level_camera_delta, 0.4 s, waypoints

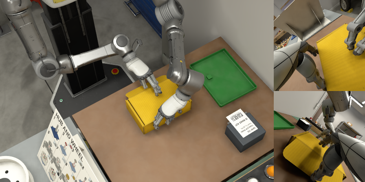R -23 1571 1011, 25 91 -34, 54 -42 -73, 102, tips 9 -6 133, 26 112 135, 7 112 135, -11 44 72. L 48 1584 860, 0 100 0, 80 0 60, 104, tips 9 10 133, 26 -112 135, 7 -113 135, -11 -44 71. Base. Camera 1646, -4 85 53, 100 5 0

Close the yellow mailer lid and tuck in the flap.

R491497517502500502502t499497500i500500500m500501500r500500500 L499500501500500500500t500500500i501500500m500500500r500500499 B500500500
